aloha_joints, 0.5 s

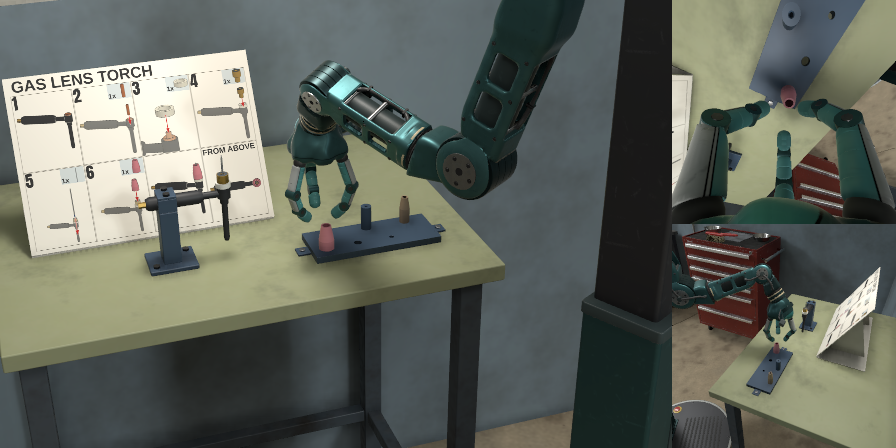R joints -7 11 97 -24 -76 -144, 498 6 948, 0 0 -100, -86 51 0, 40, tips 0 -28 153, 24 14 153, -25 14 152. Torso joints 823. Base. Camera -671 1143 1771, 62 -63 -46, -72 -70 -2
[-0.116, 0.197, 1.695, -0.410, -1.326, -2.507, 0.27, 0.000, -0.028, 0.153, 0.024, 0.014, 0.153, -0.025, 0.014, 0.152, 0.823, 0.000, 0.000, 0.000]

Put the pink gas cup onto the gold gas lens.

[-0.095, 0.169, 1.692, -0.398, -1.286, -2.521, 0.27, 0.000, -0.027, 0.152, 0.024, 0.013, 0.153, -0.024, 0.014, 0.153, 0.823, 0.000, 0.000, 0.000]
